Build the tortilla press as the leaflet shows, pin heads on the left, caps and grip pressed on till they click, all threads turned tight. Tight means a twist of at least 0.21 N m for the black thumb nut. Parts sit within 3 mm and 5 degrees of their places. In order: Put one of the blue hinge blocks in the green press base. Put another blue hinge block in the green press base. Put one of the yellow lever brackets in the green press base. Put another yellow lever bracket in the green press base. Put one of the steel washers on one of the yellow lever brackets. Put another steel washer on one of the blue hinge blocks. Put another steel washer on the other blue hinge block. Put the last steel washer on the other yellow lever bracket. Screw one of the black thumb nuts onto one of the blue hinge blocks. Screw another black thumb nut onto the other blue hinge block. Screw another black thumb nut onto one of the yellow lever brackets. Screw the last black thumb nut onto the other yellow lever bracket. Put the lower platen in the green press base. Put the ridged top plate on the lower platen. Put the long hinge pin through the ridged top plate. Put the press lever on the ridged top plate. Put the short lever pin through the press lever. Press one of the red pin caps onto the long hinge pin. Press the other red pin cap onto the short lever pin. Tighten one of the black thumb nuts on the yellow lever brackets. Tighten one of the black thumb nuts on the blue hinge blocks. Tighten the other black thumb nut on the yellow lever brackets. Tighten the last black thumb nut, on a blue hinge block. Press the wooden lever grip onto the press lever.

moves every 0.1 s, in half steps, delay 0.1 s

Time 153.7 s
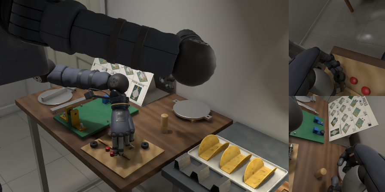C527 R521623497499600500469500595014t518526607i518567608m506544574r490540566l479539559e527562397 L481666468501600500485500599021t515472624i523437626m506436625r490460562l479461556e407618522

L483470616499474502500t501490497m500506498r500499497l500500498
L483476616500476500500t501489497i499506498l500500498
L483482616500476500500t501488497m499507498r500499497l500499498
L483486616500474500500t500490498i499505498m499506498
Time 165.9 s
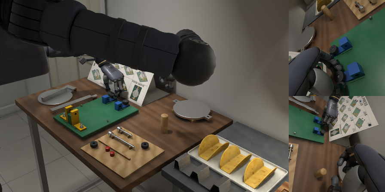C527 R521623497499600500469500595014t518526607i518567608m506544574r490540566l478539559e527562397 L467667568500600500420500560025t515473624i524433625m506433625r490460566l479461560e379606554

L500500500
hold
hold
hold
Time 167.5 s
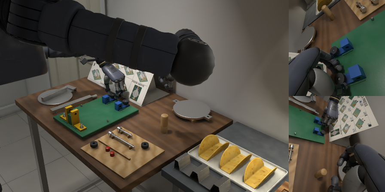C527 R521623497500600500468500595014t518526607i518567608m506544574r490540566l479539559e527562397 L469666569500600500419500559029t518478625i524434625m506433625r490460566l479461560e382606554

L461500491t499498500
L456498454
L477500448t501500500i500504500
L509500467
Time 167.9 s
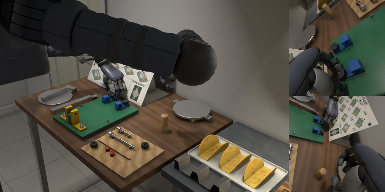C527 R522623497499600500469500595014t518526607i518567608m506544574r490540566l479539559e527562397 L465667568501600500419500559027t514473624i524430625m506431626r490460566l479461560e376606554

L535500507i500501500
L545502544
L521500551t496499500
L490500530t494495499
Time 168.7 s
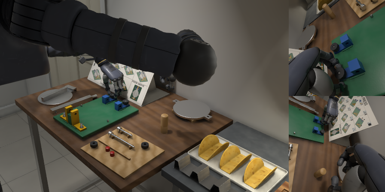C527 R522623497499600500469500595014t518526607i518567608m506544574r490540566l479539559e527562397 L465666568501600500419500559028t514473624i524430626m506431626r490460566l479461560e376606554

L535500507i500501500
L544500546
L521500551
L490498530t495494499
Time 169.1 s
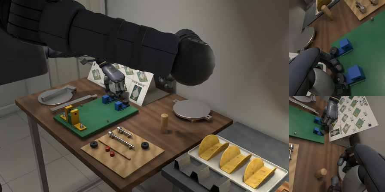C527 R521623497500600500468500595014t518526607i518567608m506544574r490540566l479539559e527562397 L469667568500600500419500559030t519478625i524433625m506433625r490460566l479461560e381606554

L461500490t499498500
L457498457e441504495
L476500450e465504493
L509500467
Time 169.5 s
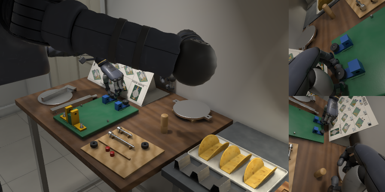C527 R522623497499600500469500595014t518526607i518567608m506544574r490540566l479539559e527562397 L465667568501600500419500559027t515473624i524431626m506431626r490460566l479461560e376606554

L535502507
L543502541500496500500
L518500529500468500500
L487498502500440500500t495494499
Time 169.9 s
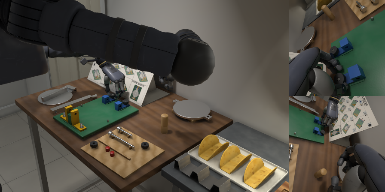C527 R521623497500600500469500595014t518526607i518567608m506544574r490540566l478539559e527561397 L469667568500600500419500558031t519479625i524433625m506433625r490460566l479461560e381606554

L475500488500426500500t498495499
L486496491501426498500t500496499
L497496497501452498500
Lt501500500
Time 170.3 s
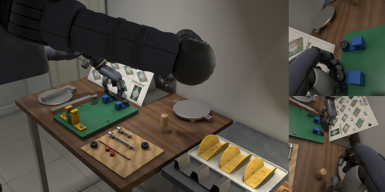C527 R521623497500600500469500595014t518526607i518567608m506544574r490540566l479539559e527561397 L467667568500600500401500514024t514473624i524433625m506433625r490460566l479461560e369610549

Lt501501500
Lt501501500
Lt501500500
L497500501
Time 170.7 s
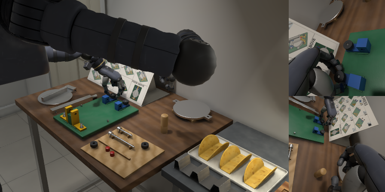C527 R522623497499600500469500595014t518526607i518567608m506544574r490540566l478539559e527561397 L467667568500600500400500506026t515474624i524433625m506433625r490460566l479461560e368610547

L499502502
hold
hold
hold
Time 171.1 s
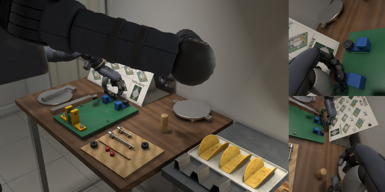C527 R521623497500600500469500595014t518526607i518567608m506544574r490540566l479539559e527561397 L467667569500600500400500506025t515474624i524433625m506433625r490460566l479461560e368610548

hold
Lt499500500
hold
hold
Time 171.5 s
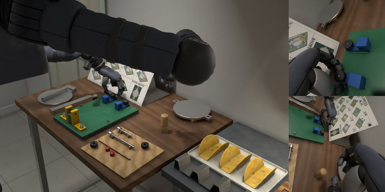C527 R521623497500600500469500595014t518526607i518567608m506544574r490540566l479539559e527561397 L467667569500600500400500506025t515474624i524433625m506433625r490460566l479461560e368610548

L500498500
hold
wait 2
Lt500495500i500505500m500505500
hold
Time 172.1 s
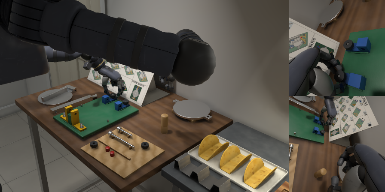C527 R521623497500600500469500595014t518526607i518567608m506544574r490540566l479539559e527561397 L467667569500600500400500506026t515474624i524433625m506433625r490460566l479461560e368610548

Lt500498500i500505500
Lt500501500i499500500m500505500
Lm500505500
Lt501498500i499503500m500500499
Lt502486497i499509498m500504498r500500499l500500499
Lt502476493i499513496m500508496r500500497l500500497
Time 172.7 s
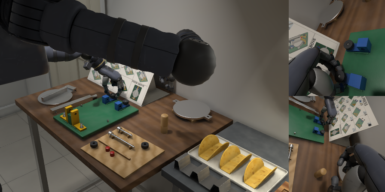C527 R521623497499600500469500595014t518526607i518567608m506544574r490540566l478539559e527561397 L467667569500600500400500506021t515473625i523436626m506439625r490460566l479461560e368610548

L498500499500518500500t502476492m500510496l501500497
L501500498500548500500i498514496m499510496r500500497
L501500498500574500500t502474491i497516495m499511495r500500497l501499497e541478536
L501500498500590500500t502472489i497518494m499512494
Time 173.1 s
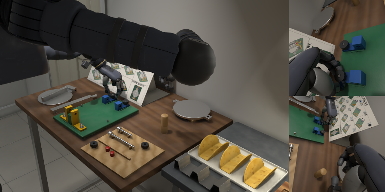C527 R521623497500600500469500595014t518526607i518567608m506544574r490540566l479539559e527561397 L467667569500600500404500529018t516470624i524436626m506440625r490460563l479461557e370608551

L501500498500596500500t502469488i497520493m500513494r500500497
L501500498500594500500r500500497l500500498
L499500497500584500500m500511495l500500498
L496500499500570500500t497469487r500499497l500500498
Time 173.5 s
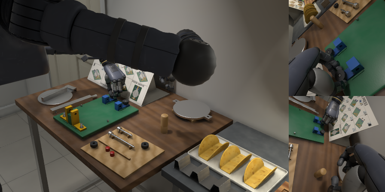C527 R522623497499600500469500595014t518526607i518567608m506544574r490540566l479539559e527562397 L468667569500600500443500582017t521471625i523435626m506442624r491460559l479460554e386603557

L494500498500548500500t493469487i498521492m500508496l500499498
L494500498500524500500
Lt490470487r499499499
hold
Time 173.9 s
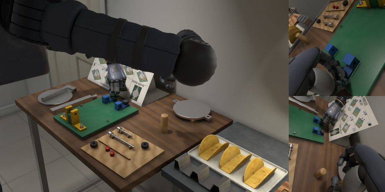C527 R522623497499600500469500595014t518526607i518567608m506544574r490540566l478539559e527562397 L468667569501600499469501595015t524469624i523435626m506443624r491459557l479459552e396599559

Lt488470487r499498499l500499499
L498498499500500500500
hold
Lt487470487
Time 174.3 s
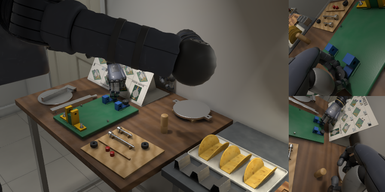C527 R522623497499600500469500595014t518526607i518567608m506544574r490540566l479539559e527562397 L468667569501600499468501595016t523469624i524435626m506443624r490457556l478458551e397599559

hold
L498500499500500500500t486470487m500508496
hold
Lt485470486
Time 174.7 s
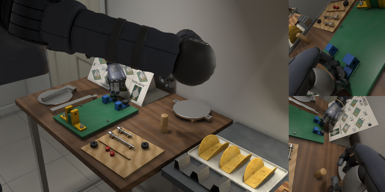C527 R521623497499600500469500595014t518526607i518567608m506544574r490540566l479539559e527562397 L468667569501600499468502595016t522469624i524434626m506442624r490457556l478458551e397599559

hold
L500498500500500500500t492478492i498515495m500506497
L498500499502494501500t498494498i500504499m500502499
L496500499503488499500t502501500i500499500m500499500
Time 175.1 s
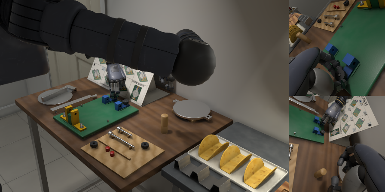C527 R521623497499600500469500595014t518526607i518567608m506544574r490540566l479539559e527562397 L468667569500600499466501594017t520470624i524434626m505441624r490457556l478458551e397599559

L496500499503484499500t501502500i499498500m500498500
L496500499500484500500t500503500i499497500m500497500
L496500499500482500500t500503500i499496500m500495500
L498500499500480500500t497506500i500496499m501490500r500501502l500501501
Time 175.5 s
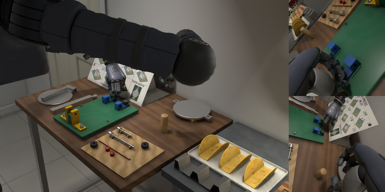C527 R521623497499600500469500595014t518526607i518567608m506544574r490540566l479539559e527562397 L468667568501600500456501590023t521473624i523431627m505439625r490457556l478458551e392601558

L498500499500480500500t496503500i500498499m501490500r500502506l501502505
L500500500500472500500t495502500i500500499m501494501r500501505l500502504
L500500500500452500500t497500500i500501500m500499501r500501503l501502506
L498500499500432500500r500502503
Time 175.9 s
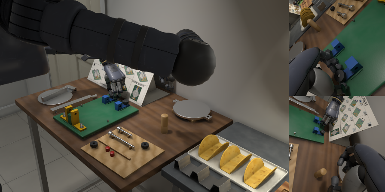C527 R521623497499600500469500595014t518526607i518567608m506544574r490540566l479539559e527562397 L467667568500600500439500579033t517477624i523429625m506429625r490459561l478460555e387603557

L496500501500422500500t499499500i500501500r500502504l501501504
L498498499500420500500
L498498499500420500500r500500502
L501500498501428498500r500499501
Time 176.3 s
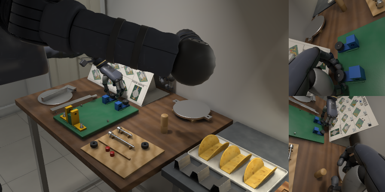C527 R521623497500600500469500595014t518526607i518567608m506544574r490540566l478539559e527562397 L467667569500600500406500533031t515476624i523430626m506430626r490461565l479461559e373607553

L500500500501456498500r500499501
L501500498500484500500r500499501
L502500501
hold
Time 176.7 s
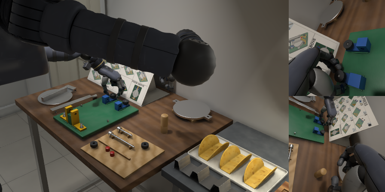C527 R521623497499600500469500595014t518526607i518567608m506544574r490540566l479539559e527562397 L467667568500600501400500506031t515476624i523430626m506430626r490460566l479461559e368610549

Lt500495500i500505500m500505500
hold
Lt500495500i500506500m500506500
Lt499500500i500506500m500506500
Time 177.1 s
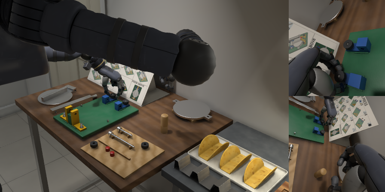C527 R521623497500600500469500595014t518526607i518567608m506544574r490540566l479539559e527562397 L467667568500600501400500507024t515473625i523434626m506434626r490460566l479461559e368610549

Lt500501500i500501500m500506500
Lm500506500
Lt500497499i500503499m500501499
Lt501484496i499510498m500505497r500500499l500499499
Lt502475492i498513496m500509495r500500497l500500497
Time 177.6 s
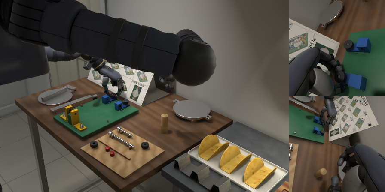C527 R521623497499600500469500595014t518526607i518567608m506544574r490540566l478539559e527562397 L467667569500600501400500507021t515474625i524436626m506439626r490460566l479461559e368610549

Li498513496m500510495l501500497
L498500499500508500500i498514496r500500497l501500497
L499500497499534502500t502477492i498514495m499510495r500500497l501499497
L499500497497564501500t502474491i498516495m499511495
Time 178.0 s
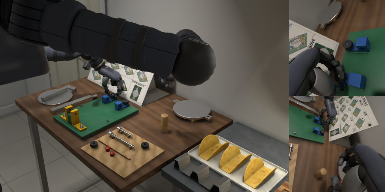C527 R521623497500600500469500595014t518526607i518567608m506544574r490540566l479539559e527562397 L467667569500600501401500512018t516471624i524436626m507440625r490460562l479461556e368609549

L499500497497586501500t501471489i498518493m499512494r500500497l500500498
L499500496500596500500t499469488i497519493m500512495r500499497l500500498
L500500494500596500500t495471488i496520493m500511495l500500498
L498498493497590501500t491471488i496521492m500509496r500499498l500499498
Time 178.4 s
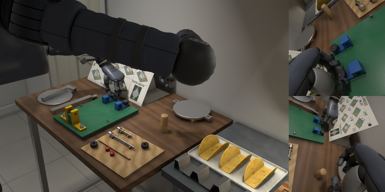C527 R521623497500600500469500595014t518526607i518567608m506544574r490540566l479539559e527562397 L467667569500600501426500567014t526469624i524435626m505444624r490460559l479460553e379604557

L496498492497576501500t487472488m501506497r500499498
L496498494500560500500t485472488m501505497l500499499
L494498494499534502500
L490498492499514502500i498523491m500501499r499499499l500499499
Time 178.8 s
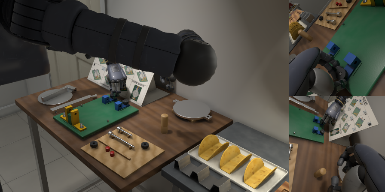C527 R522623497499600500469500595014t518526607i518567608m506544574r490540566l478539559e527562397 L469667569501600500466500594013t520469624i523434626m506448622r490458557l479459551e395599559

Lt498473489i498526491m500503500
L487498496501502503500t510478491i498521493m500506497r499499499
L496498501500500500500t512485495m500509496
Lt510488495i496516494m499513493
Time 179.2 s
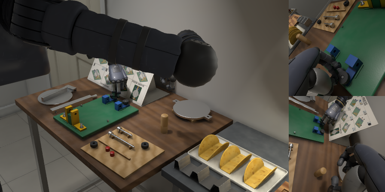C527 R522623496499600500469499595014t518526607i518567608m506544574r490540566l479539559e527562397 L470667567501600499469501595000t508450617i524443625m507445624r490458556l478458551e397599559

Lt509488495m498514493r500499500
L491500510i497515495
Lt508488495i497515494m498516492
L488500511501496503500t508490496i497514495m499515493l500500501
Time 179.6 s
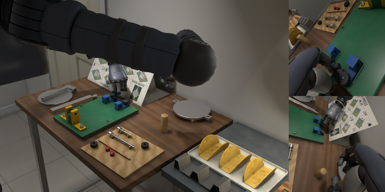C527 R522623497499600500469500595014t518526607i518567608m506544574r490540566l479539559e527562397 L470666567502600498469502595000t509449618i523444625m506444625r490457556l478458551e398599559

L484502511503488503500t507501501i500505497m500505496r500501502l501501502
L481502513503482503500t506519505i501492499m501493499r500502506l501502505
L481502513503480505500t505527506i501486500m500486500r500503509l501502507
L482502511501480504500t505532507i501486501
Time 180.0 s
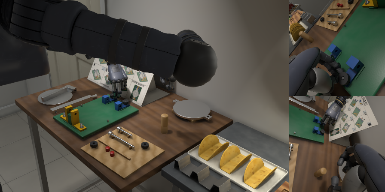C527 R522623497499600500469499595014t518526607i518567608m506544574r490540566l479539559e527562397 L470666567501600499461501592000t509449617i523441624m505439625r490459560l479460554e395600559

L481504513501480503500t507536508i500491501m501492501r500501505
L480504517501478503500t509539507i500498500r500500502l500500502
L479504518501476503500t511542507m501500499
L477494520503476503500t513545507
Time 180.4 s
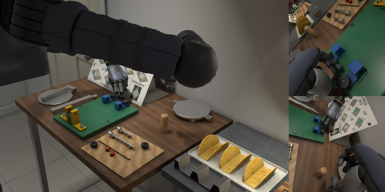C527 R522623496499600501469499595014t518526607i518567608m506544574r490540566l479539559e527562397 L470666565501600499450502586011t509456617i524430626m506430626r490460566l479461559e391601558

L474470521t515547506
L479444512501498503500t518546504
L507430479498512499500t506507500
L533426456500524500500t495482500
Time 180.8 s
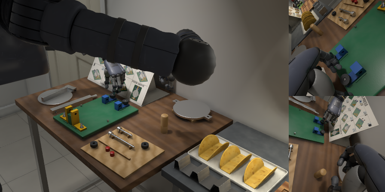C527 R521623498500600500468500595014t518526607i518567608m506544574r490540566l479539559e527562397 L467658567500600499445501583057t524502624i524430625m507430625r490460566l478461559e386600560

R509502492 L553438440502532501500t491476501
L555456436501532503500t494482500
L540474448499526502500
L523488468498516499500
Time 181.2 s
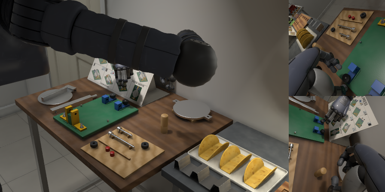C527 R522623496499600500468499595014t518526607i518567608m506544574r490540566l479539559e527562397 L478646555499600500465499594033t516479625i524430625m507430625r490460566l478461559e395598561

L506496487
R497498503
R499500502
hold
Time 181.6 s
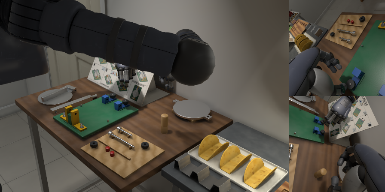C527 R521623497500600500469500595014t518526607i518567608m506544574r490540566l479539559e527562397 L479645552500600500469500595031t516477625i524430625m507430625r490460566l478461559e400597559

L500500500
L497500501
B499500497
B498500491
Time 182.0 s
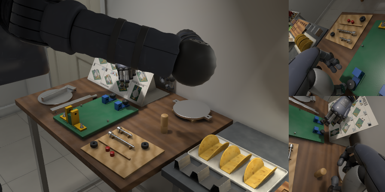C527 R521623497499600500469500595014t518526607i518567608m506544574r490540566l479539559e527562397 L479646552500600500469500595031t516477625i524430625m507430625r490460566l478461559e399597559

B497500483
B495500476
R501500496 B493500468
L501498496 B491500462
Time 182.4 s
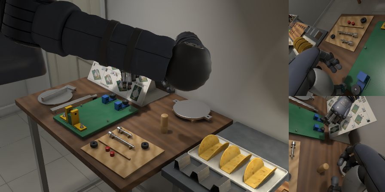C527 R523623489499600500474500597014t518526607i518567608m506544574r490540566l478539559e524562390 L484646547500600499474500597031t516477625i524430625m507430625r490460566l478461559e403597559

B490500455
B489501449
R499500497 B488501443
L501500498 B486501439
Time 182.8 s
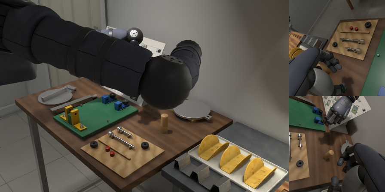C527 R524623469500600500488500599014t518526607i518567608m506544574r490540566l478539559e512562372 L493645531500600500488500599031t516477625i524430625m507430625r490460566l478461559e415597555

B485501434
B484501429
B483501425
R498498499 B482501422
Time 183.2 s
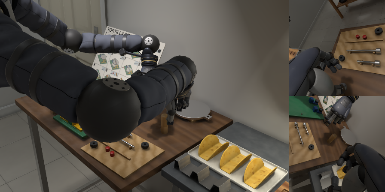C527 R520623439500600500508500600014t518526607i518567608m506544574r490540566l478539559e490562348 L503646506500600500509500600031t516477625i524430625m507430625r490460566l478461559e431597546

B482501419
B482502417
B482502416
L501500498 B481502416
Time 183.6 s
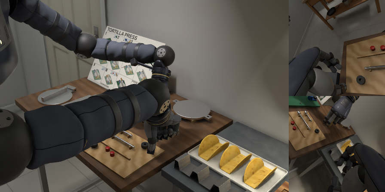C527 R508623406500600501532500595014t518526607i518567608m506544574r490540566l478539559e457562325 L508646475500600500533500595031t516477625i524430625m507430625r490460566l478461559e447597532

B481502417
L497498501 B481502417
B482502418
R500500500 B482502420
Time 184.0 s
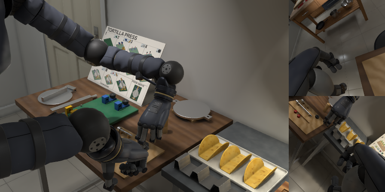C527 R488623375500600501555500584014t518526607i518567608m506544574r490540566l478539559e418562310 L505645442500600500555500583031t516477625i524430625m507430625r490460566l478461559e460597512

R500500500 B483502423
B483502426
B484502430
B485501435
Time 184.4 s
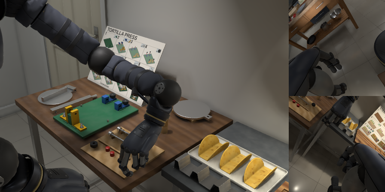C527 R463623353500600501573500569014t518526607i518567608m506544574r490540566l478539559e379562306 L495645414500600500573500568031t516477625i524430625m507430625r490460566l478461559e468597492

B487501440
B488501444
R504500501 B489501448
B490501455
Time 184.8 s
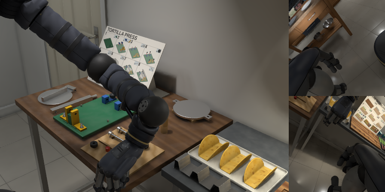C527 R440623340500600501584500555014t518526607i518567608m506544574r490540566l478539559e348562309 L483645395500600500584500554031t516477625i524430625m507430625r490460566l478461559e470597476

L501500503 B492501462
R501500503 B494501469
B495501476
B496501483
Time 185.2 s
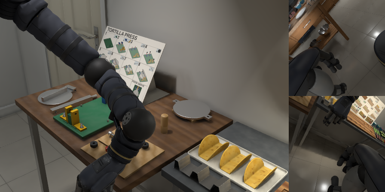C527 R426623334500600501589499545014t518526607i518567608m506544574r490540566l479539559e330562313 L474645384500600500589500545031t516477625i524430625m507430625r490460566l478461559e470597465

R504500501 L503500503 B498501491
L501500503 B500501498
B500501504
B500501512
